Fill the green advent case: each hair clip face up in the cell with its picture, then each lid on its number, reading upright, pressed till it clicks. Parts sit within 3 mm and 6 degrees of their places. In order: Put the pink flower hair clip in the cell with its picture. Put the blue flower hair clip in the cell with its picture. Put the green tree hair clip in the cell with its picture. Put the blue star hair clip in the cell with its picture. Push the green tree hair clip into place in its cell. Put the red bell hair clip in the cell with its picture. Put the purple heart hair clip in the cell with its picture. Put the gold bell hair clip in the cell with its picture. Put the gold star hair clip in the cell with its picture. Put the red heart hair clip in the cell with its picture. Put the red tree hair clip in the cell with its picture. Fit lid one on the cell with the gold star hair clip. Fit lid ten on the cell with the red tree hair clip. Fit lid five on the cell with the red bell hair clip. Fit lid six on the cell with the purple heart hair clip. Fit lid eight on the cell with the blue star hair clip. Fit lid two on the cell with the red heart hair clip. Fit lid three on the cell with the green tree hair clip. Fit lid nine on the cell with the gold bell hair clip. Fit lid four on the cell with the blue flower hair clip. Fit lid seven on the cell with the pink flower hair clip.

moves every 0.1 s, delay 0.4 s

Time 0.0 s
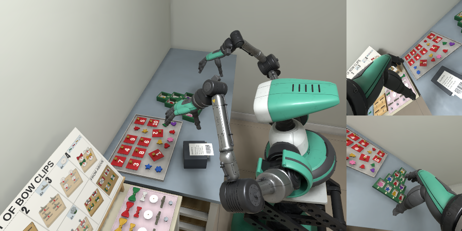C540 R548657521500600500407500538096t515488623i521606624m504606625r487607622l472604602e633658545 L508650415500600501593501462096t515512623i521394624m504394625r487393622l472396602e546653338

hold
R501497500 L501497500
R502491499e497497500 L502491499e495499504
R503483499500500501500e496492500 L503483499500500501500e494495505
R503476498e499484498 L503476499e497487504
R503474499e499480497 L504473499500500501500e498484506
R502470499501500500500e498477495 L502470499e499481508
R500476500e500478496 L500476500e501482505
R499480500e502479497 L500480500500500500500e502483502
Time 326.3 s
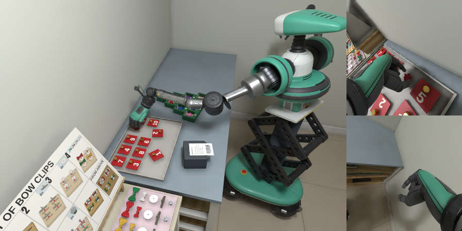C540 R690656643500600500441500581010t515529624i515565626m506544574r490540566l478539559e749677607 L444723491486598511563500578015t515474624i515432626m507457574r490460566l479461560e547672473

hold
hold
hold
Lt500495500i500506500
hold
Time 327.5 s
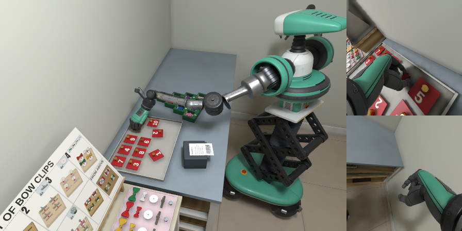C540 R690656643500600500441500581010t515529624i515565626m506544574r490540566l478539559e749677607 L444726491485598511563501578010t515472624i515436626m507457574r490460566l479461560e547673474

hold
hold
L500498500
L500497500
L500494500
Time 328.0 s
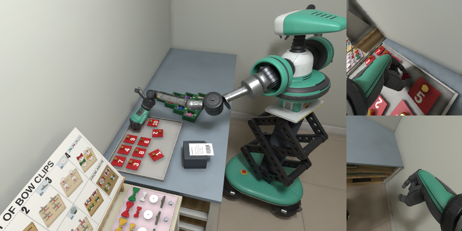C540 R690656643500600500441500581010t515529624i515565626m506544574r490540566l478539559e749677607 L444726491485598511563501578010t515471624i515437626m507456571r490460563l478461557e547673474

L500492500
L500486499
L500480500500501499500
L502479500500504500500
L504481502500509500500
L509484504501514500500e506485472
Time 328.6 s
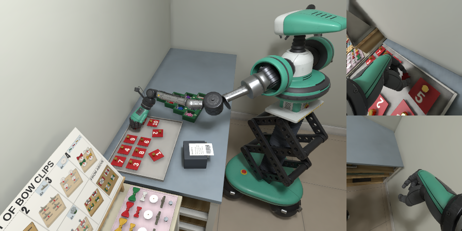C540 R690656643500600500441500581010t515529624i515565626m506544574r490540566l478539559e749677607 L444724491485598511563501578010t515471624i515437626m507456571r490460563l478461557e547673474

L513486507501517500500e508478467
L517490509501518500500e509470466
L518492512501519500500e506451471
L518494514501519500500e502427483
L518496514501518500500e501426497
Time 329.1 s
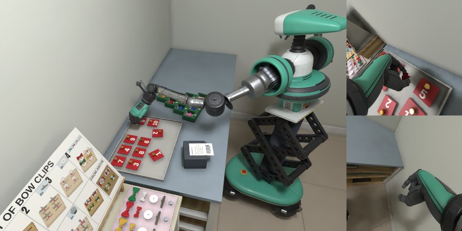C540 R690656643500600500441500581010t515529624i515565626m506544574r490540566l478539559e749677606 L446714492487598513571500570010t515471624i515437626m507456571r490460563l478461557e548668467

L518498511501517499500e504442503
L518497511502518499500e507462500
L519498511502519499500
L519498511502519500500
L518498512501519500500
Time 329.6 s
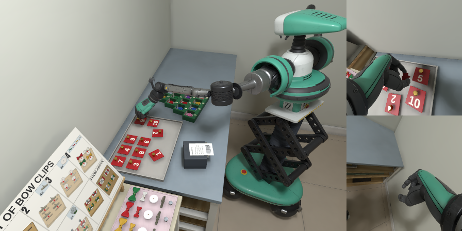C540 R690657643500600500441500581010t515529624i515565626m506544574r490540566l478539559e749677607 L454711498490598517590502543010t515471624i515437626m507456571r490460563l478461557e551641455

L519498513501519500500
L519499513501519500500
L519499513501519500500
L518499513501519500500
L518500513502519499500
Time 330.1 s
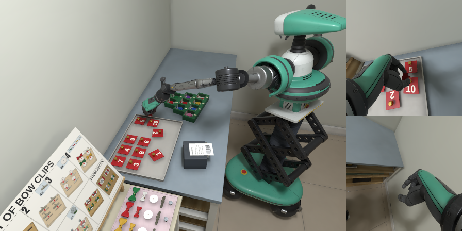C540 R690656643500600500441500581010t515529624i515565626m506544574r490540566l478539559e749677607 L464710505497598521599501511010t515471624i515437626m507456571r490460563l478461557e554627454

L519501514501519499500
L519500514501519500500
L518499514501520500500
L519499514501520499500
L519500514501520499500t501497499r500500499
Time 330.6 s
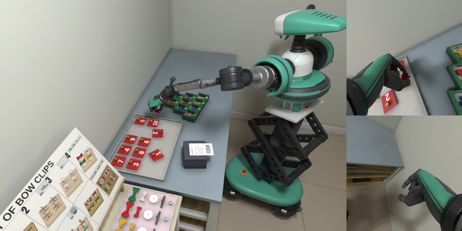C540 R690656643500600500441500581010t515529624i515565626m506544574r490540566l478539559e749677607 L474709512504597522597501477010t515471624i515437626m507456571r490460563l478461557e557625451

L519500514501519499500
L518500514501519500500
L518499514501520500500
L519499514501520499500
L519499514501519499500
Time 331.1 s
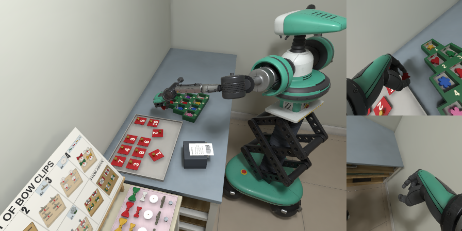C540 R690656643500600500441500581010t515529624i515565626m506544574r490540566l478539559e749677607 L484709519512597521583501445010t515471624i515437626m507456571r490460563l478461557e559631447

L518500514501519499500
L518500514501519499500
L518500514501519499500
L519499514500519499500
L519499514500519499500
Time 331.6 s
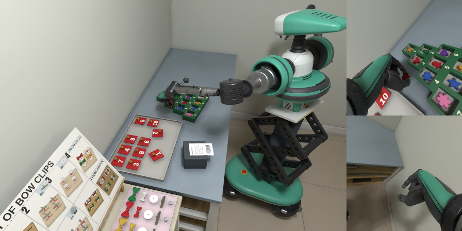C540 R690656643500600500441500581010t515529624i515565626m506544574r490540566l478539559e749677607 L495709527520597516557502418010t515471624i515437626m507456571r490460562l478461557e557638447

L519499514501519499500
L518500514501519499500
L519500514500519499500
L519499514500519499500
L519499514500519499500
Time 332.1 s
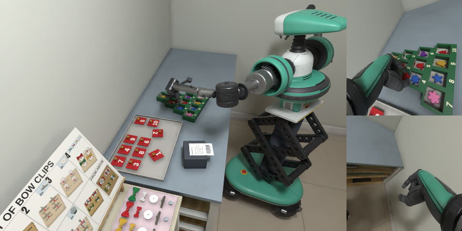C540 R690656643500600500441500581010t515529624i515565626m506544574r490540566l478539559e749677607 L504709533525596509529502404010t515471624i515437626m507456571r490460562l478461557e554642449

L518499515501519499500
L519500515500519499500
L519500514500519499500
L519499514500519499500
L519500514500519499500
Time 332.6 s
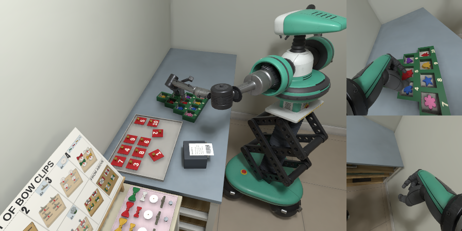C540 R690656643500600500441500581010t515529624i515565626m506544574r490540566l478539559e749677607 L514709540528596500494502400010t515471624i515437626m507456571r490460562l478461557e550649455

L520500515500519499500
L519500515500519499500
L519500514500519499500
L519501514500519500500
L520502514499519500500
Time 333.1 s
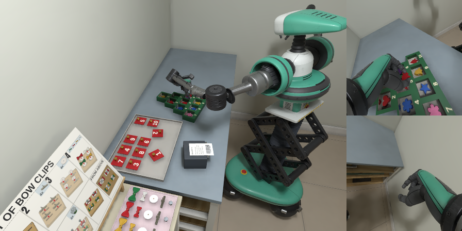C540 R690656643500600500441500581010t515529624i515565626m506544574r490540566l478539559e749677607 L524709548528595491461503408010t516471624i515437626m507456571r490460562l478461557e546657464

L520502514499519499500
L520503514499519499500
L519504514500519499500
L518505513500518499500e498503526
L514506511499516500500e499500522
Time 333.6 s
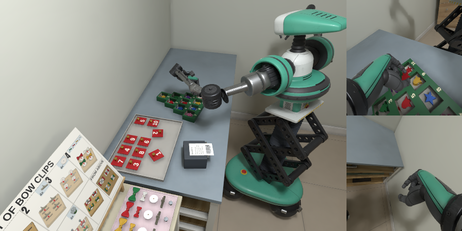C540 R690656643500600500441500581010t515529624i515565626m506544574r490540566l478539559e749677607 L534710555524595481432503427010t516471624i515437626m507456571r490460562l478461557e544663476

L511508508499513500500
L507510504500508500500
L502510501
L500507499500501500500
hold
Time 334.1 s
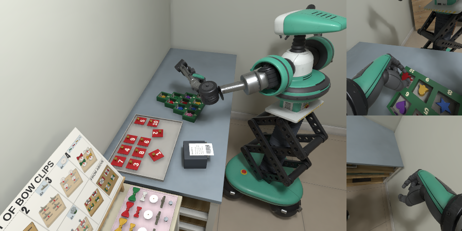C540 R690656643500600500441500581010t515529624i515565626m506544574r490540566l478539559e749677606 L543712561518595473412503453010t515471624i515437626m507456571r490460562l478461557e543667490

hold
L500504501
L500509501
L500512500500500501500
L500512500
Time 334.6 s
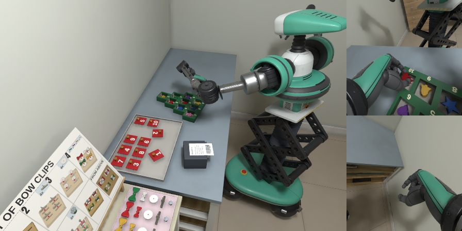C540 R690656643500600500441500581010t515529624i515565626m506544574r490540566l478539559e749677606 L545716562516594471408503460010t516471624i515437626m507456571r490460562l478461557e543669493

L500512501
L500510501
L500507500
L500505500
hold
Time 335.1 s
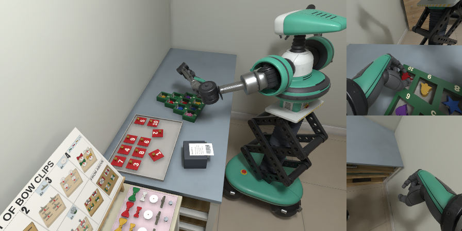C540 R690656643500600500441500581010t515529624i515565626m506544574r490540566l478539559e749677606 L545721563515595471409502460010t516471624i515437626m507456571r490460562l478461557e544670494

L500501500
hold
hold
hold
Lt500499500i500502500
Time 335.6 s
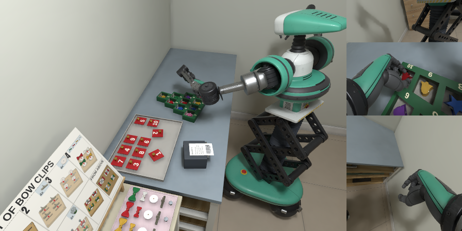C540 R690656643500600500441500581010t515529624i515565626m506544574r490540566l478539559e749677606 L545725563515595471408502460010t516471624i515437626m507456571r490460562l478461557e544671494

Lt500501500i500501500
Li500499500
Lt500502500i500498500
Lt500502500i500497500
hold
Li500497499m500500502r500500502l500500501
Lt500500501
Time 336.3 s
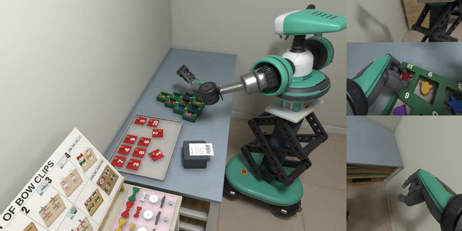C540 R690656643500600500441500581010t515529624i515565626m506544574r490540566l478539559e749677606 L544725563515595471409502460012t515473624i515436626m507456570r490460562l478461557e544671494

L500499499t500500501
L501498499t501500500i499497501
L501496499t500500499
L501494500
L501492500
L501491500i500497500
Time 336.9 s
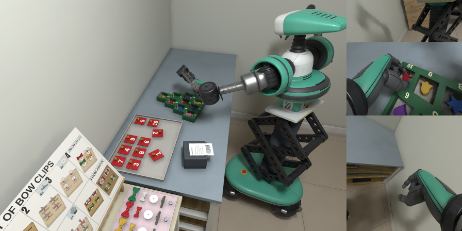C540 R690656643500600500441500581010t515529624i515565626m506544574r490540566l478539559e749677606 L544725563515595471409502460014t515474625i515434625m507456572r490460564l478461558e544671494

L500493499
L500496500
Li500501500l501500501
Lt500500501i500502500m500500501r500500501
Ll501500501
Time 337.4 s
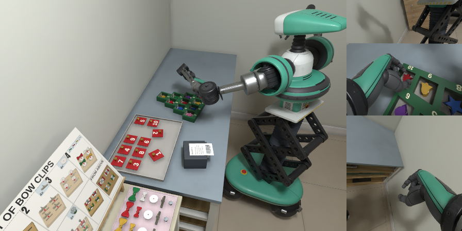C540 R690656643500600500441500581010t515529624i515565626m506544574r490540566l478539559e749677606 L545722563515595471409502460015t515474624i515432626m507456572r490460564l478461558e544670494

L500498500m499500502r500500501l500500501
L500494500r500500501l500500501
L500487499
L500480499
L500475500
L500474500
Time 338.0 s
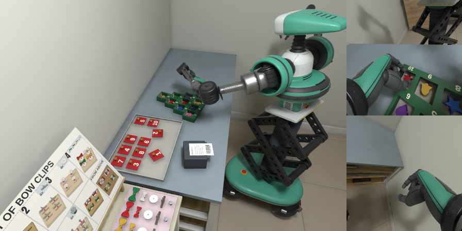C540 R690656643500600500441500581010t515529624i515565626m506544574r490540566l478539559e749677606 L545720563515595471409502460015t515474625i515432626m507457573r490460565l479461559e544670494

L500478500
L500485500
L500492500
hold
hold
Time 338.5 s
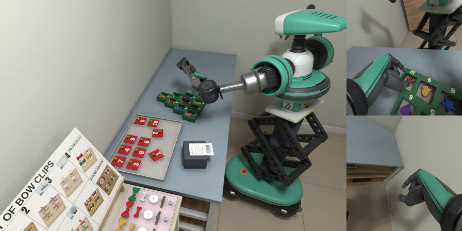C540 R690656643500600500441500581010t515529624i515565626m506544574r490540566l478539559e749677606 L545709563515595472408502460015t515474625i515432626m506457574r490460566l478461559e543667493

hold
Lt500501500i500499500m500500501
Lt500509501i500490501m500499511
Lt500522502i503477502m499488533
Lt500532499i506469499m498458546
Lt500529497i506476497m499446538
Li506485497m502453518
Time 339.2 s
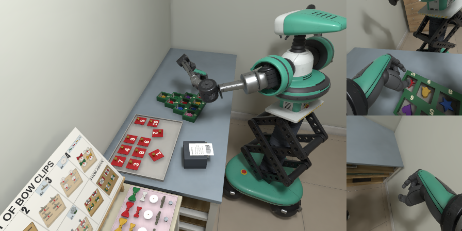C540 R690656643500600500441500581010t515529624i515565626m506544574r490540566l478539559e749677606 L545706563515595471409502460015t515474625i515431626m506457574r490460566l478461559e543666493

Lm502473502
hold
Lm500495499
Lm500498500
L500499500e502505501
